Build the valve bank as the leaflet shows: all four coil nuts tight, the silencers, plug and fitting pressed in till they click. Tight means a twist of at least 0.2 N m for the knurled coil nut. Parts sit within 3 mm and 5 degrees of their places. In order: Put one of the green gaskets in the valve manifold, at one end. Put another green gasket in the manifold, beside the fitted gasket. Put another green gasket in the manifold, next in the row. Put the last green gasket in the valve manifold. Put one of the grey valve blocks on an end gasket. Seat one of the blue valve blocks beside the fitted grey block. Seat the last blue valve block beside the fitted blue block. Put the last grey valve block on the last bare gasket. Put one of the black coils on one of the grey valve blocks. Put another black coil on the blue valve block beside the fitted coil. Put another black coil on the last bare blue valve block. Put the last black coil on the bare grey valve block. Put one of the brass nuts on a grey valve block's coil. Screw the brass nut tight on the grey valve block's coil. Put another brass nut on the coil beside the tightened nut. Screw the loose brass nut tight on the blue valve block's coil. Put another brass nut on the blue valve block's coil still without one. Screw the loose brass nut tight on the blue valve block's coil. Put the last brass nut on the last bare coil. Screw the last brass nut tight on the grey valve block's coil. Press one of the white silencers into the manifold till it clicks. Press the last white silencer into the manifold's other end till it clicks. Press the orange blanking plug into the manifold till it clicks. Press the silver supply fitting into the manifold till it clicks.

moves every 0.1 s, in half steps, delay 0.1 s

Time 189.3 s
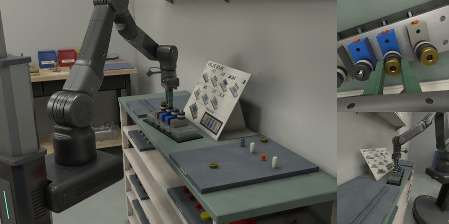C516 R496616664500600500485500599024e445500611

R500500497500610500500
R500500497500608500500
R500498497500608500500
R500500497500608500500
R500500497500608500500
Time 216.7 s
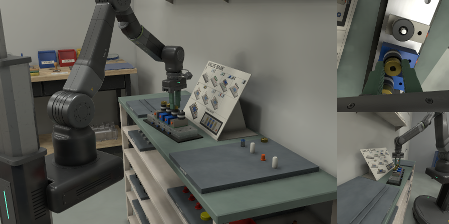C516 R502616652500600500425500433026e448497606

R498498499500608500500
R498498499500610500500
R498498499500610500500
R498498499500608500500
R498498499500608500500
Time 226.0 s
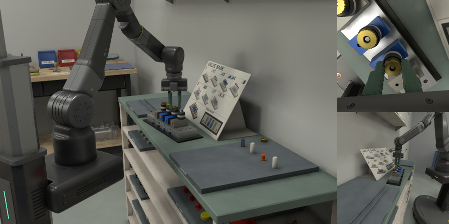C516 R502616652500600500598500479026e448497606

hold
R498498499500504500500
hold
R498498499500500500510
hold
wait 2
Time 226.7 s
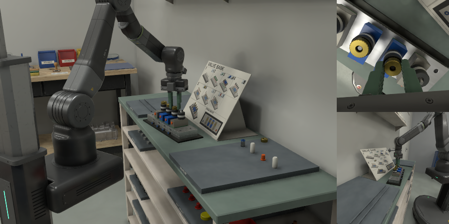C516 R502616652500600500591500458026e448497606

hold
hold
R498498499500498500500
R498498499500462500500
R498500499500418500500
R498500499500398500500
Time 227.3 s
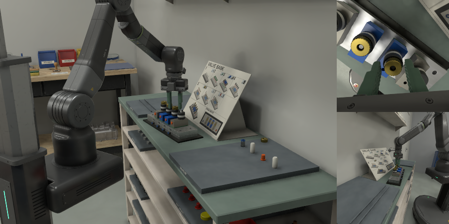C516 R502616652500600500595500470036e448497606

R498498499500392500500
R500498497500390500500
R500498497500392500500
R498498499500392500500
R498498499500392500500
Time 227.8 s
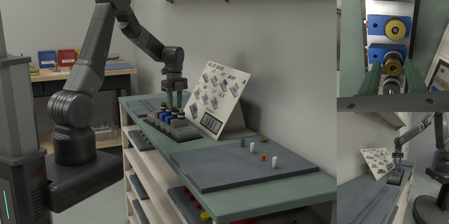C516 R502616652500600500575500566036e448497606

R498500499500392500500
R498500499500392500500
R498498499500390500500
R498498499500390500500
R498498499500392500500
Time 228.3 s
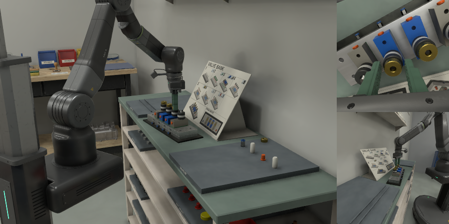C516 R502616652500600500480500598036e448497606

R498498499500392500500
R500498497500392500500
R500500497500392500500
R498500499500392500500
R500498500500392500500
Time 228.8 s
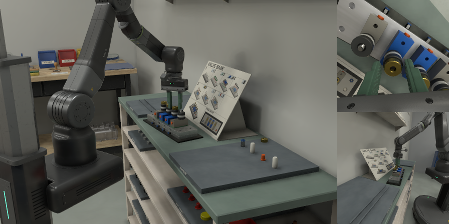C516 R502616652500600500405500532036e448497606

R498498499500392500500
R498500499500392500500
R498498499500390500500
R498498499501390498500
R498498499501392498500
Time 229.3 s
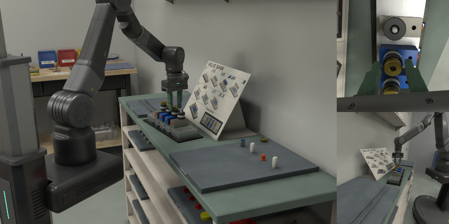C516 R502616652499600500425500434036e448498606

R498498499500392500500
R498500499500392500500
R500500497500394500500
R500498497500428500500
R498498499
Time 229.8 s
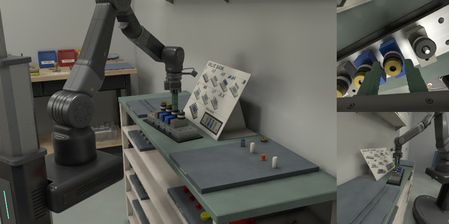C516 R502616652500600500519500402036e448498606

R498498499500496500500
hold
R498500499500500500464
hold
hold
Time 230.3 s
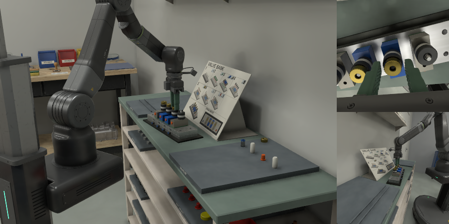C516 R502616652500600500531500405036e448498606

hold
R498498499501504498500
R498498499501536498500
R498498499500578500500
R498498499500600500500
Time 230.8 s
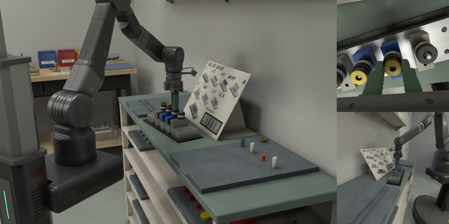C516 R502616652500600500519500402026e448497606

R498498499500604500500
R498498499500604500500
R498498499500604500500
R498498499500604500500
R498498499500604500500
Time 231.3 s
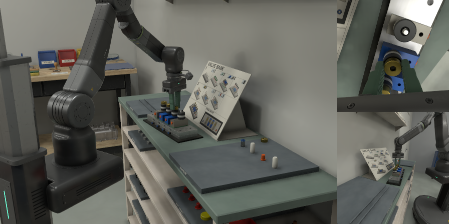C516 R502616652500600500429500430026e448498606

R498498499500604500500
R498498499500604500500
R498498499500604500500
R498498499500604500500
R498498499500604500500
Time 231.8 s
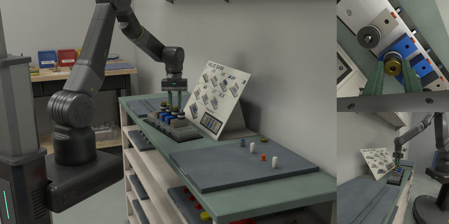C516 R502616652500600500403500522026e448498606

R498498499500604500500
R498498499500604500500
R498498499500604500500
R498498499500604500500
R498498499500604500500
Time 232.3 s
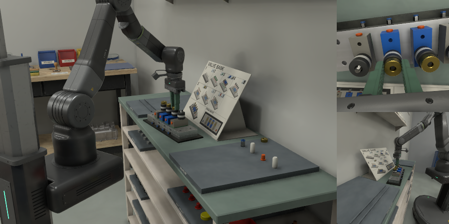C516 R502616652500600500466500594026e448498606

R498498499500592500500
R498498499500578500500
R498498499500570500500
R498498499500568500500
R498498499500552500500
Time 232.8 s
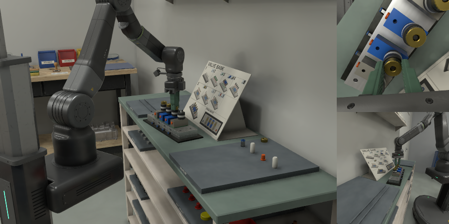C516 R502616652500600500547500588026e448498606

R498498499500532500500
R498498499500526500500
R498498499500524500500
R498498499500524500500
R498498499500524500500
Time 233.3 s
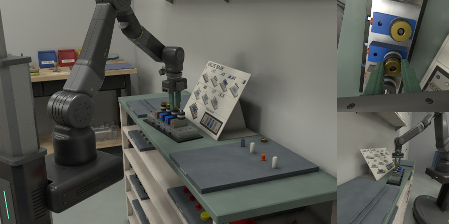C516 R502616652500600500574500567024e448498606

R498498499500500500500
R498498499500490500500
hold
hold
hold
R498498499500526500500
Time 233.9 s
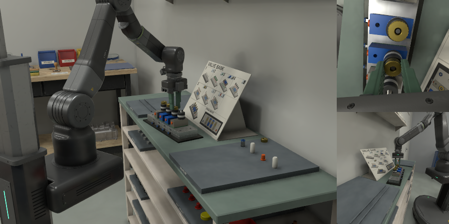C516 R502616652500600500578500563024e448498606

R498498499500556500500
R498498499500568500500
R500498497500566500500
R500498497500542500500
R498498499500516500500
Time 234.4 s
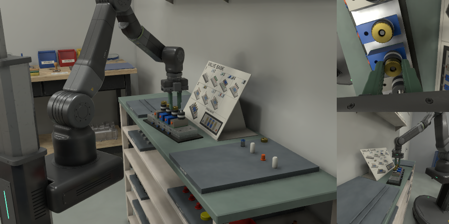C516 R502616652500600500597500524026e448498606

hold
hold
R498498499500502500513
hold
hold
hold
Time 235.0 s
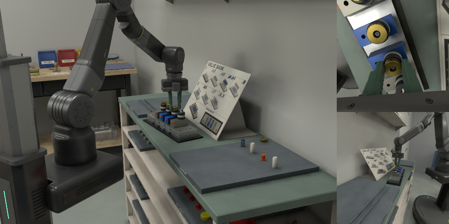C516 R502616652500600500598500518026e448498606

hold
hold
R501484493501498498500
R504454485501494498500
R515440463500482500500
R531454433500468500500
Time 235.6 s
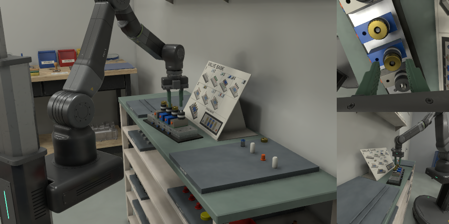C516 R502612651500600501598500519039e446496603

R541474412500458500500
R545490403500452500500
R547498401500450500500
R547500401498450499500
R551500405498450499500
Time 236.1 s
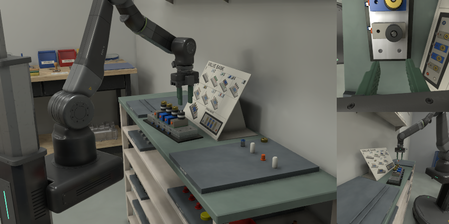C516 R514605627500600501583500556039e449491590

R559504411498448499500
R571510421498446499500
R581516435498444499500
R590522449500444500500
R596526467500446500500
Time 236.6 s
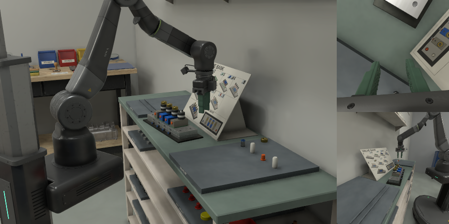C516 R532608604500600501545499589039e460494584

R600528478498448499500
R601528487498450499500
R600530491500450497500
R600530491500450497500
R599530493501452498500
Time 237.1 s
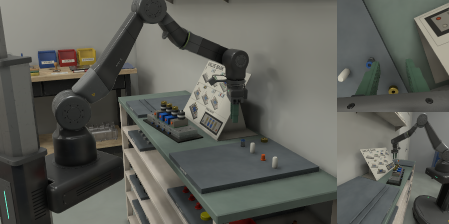C516 R561616598499600500496500600039e482509585

R596530493501454498500
R583530493498460499500
R562532494498470499500
R538524497501480498500
R514510499
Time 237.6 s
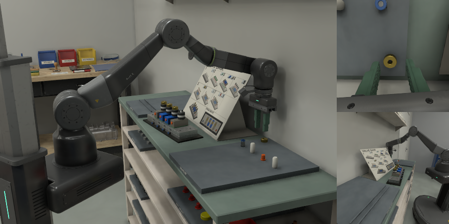C516 R585625596499600500457500590039e500531586

hold
hold
hold
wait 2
R496496502
hold
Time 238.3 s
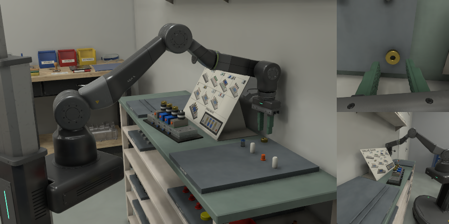C516 R587627596500600500454499589039e502533586

hold
hold
R497518497
R497538497
R497544497
R497534500498500499500
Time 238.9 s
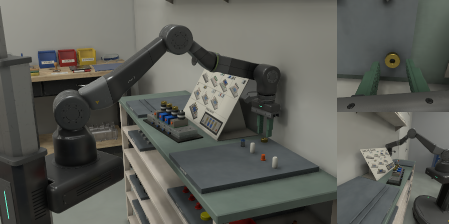C516 R587631596500600500454499589039e503535586

R496518499
hold
hold
hold
R497498500500500500461
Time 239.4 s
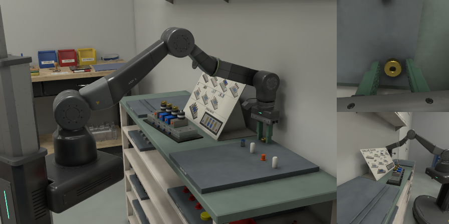C516 R587636596500600500454500589039e504537587

hold
hold
hold
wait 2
R497492500
R492468501500498500500
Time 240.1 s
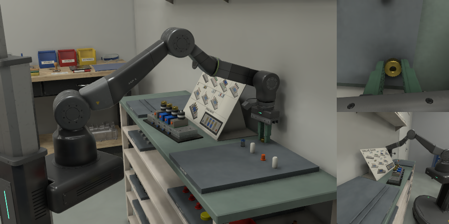C516 R587636596500600500454500589024e504537587

R482442500501492498500
R455432505501478498500
R431438509500464500500
R413450512499456502500
R405462513499452502500
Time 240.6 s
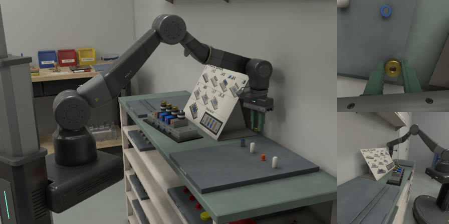C516 R578623597501600500440500580024e495523586

R401466515500450500500
R401468517500450500500
R403472524499448502500
R405476534499446502500
R408480544500446500500
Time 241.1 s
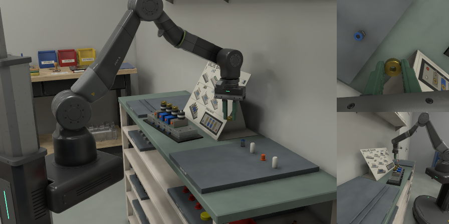C516 R551614602501600500410501543024e475504586

R412484552502446501500
R417490561502448501500
R422494568500448500500
R425494570500450500500
R428496573500450500500
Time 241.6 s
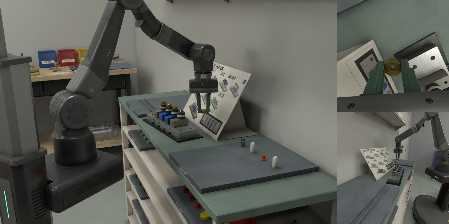C516 R528611618501600500400501492024e459496590

R431500573500452500500
R435502568500454500500
R447508555502462501500
R461514538502474501500
R479510519500486500500
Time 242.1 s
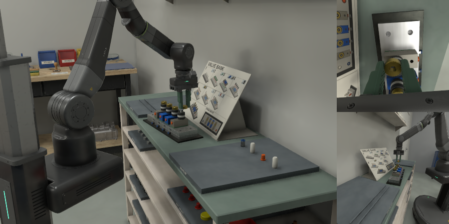C516 R510612637501600500413501450024e450494597

R493502505500496500500
hold
hold
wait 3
R500498497
hold
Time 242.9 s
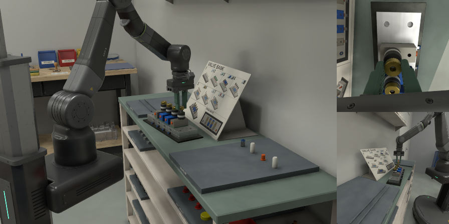C516 R508613640501600500416501445024e449495599

hold
hold
R498502499
R498506499
R498510499
R498510499500508500500
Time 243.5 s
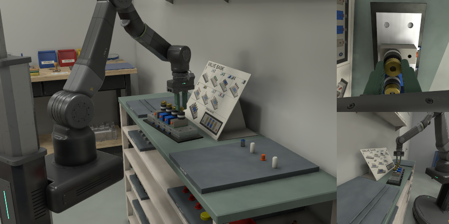C516 R508614639501600500416500445024e450495599

R498506499500546500500
R498500499500588500500
R498500499500608500500
R498500499500610500500
R498500499500610500500
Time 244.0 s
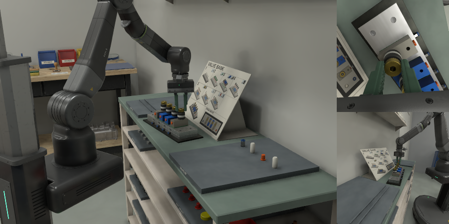C516 R508615639500600500400500510024e450496600

R498500499500610500500
R498500499500610500500
R498500499500610500500
R498500499500610500500
R498500499500610500500
